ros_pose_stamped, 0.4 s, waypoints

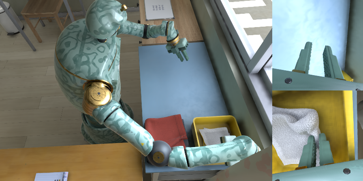R 634 -385 836, -2 24 -97, 3 -97 -24, 8. L 536 124 893, 51 -26 -82, 74 -36 57, 22. Base. Camera 309 -611 1695, -5 55 -83, 100 0 -6
right_pose: {position: {x: 0.6342, y: -0.3848, z: 0.8362}, orientation: {x: -0.993, y: -0.017, z: 0.008, w: 0.119}}
right_gripper: {position: 0.0077}
left_pose: {position: {x: 0.5359, y: 0.1237, z: 0.8929}, orientation: {x: 0.810, y: 0.505, z: 0.153, w: 0.256}}
left_gripper: {position: 0.0223}
base: {forward: 0.0000, left: 0.0000, turn_left: 0.000}

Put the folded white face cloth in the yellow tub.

right_pose: {position: {x: 0.6345, y: -0.3867, z: 0.8380}, orientation: {x: -0.996, y: -0.017, z: 0.009, w: 0.091}}
right_gripper: {position: 0.0233}
left_pose: {position: {x: 0.5359, y: 0.1236, z: 0.8931}, orientation: {x: 0.810, y: 0.505, z: 0.153, w: 0.256}}
base: {forward: 0.0002, left: -0.0001, turn_left: 0.000}
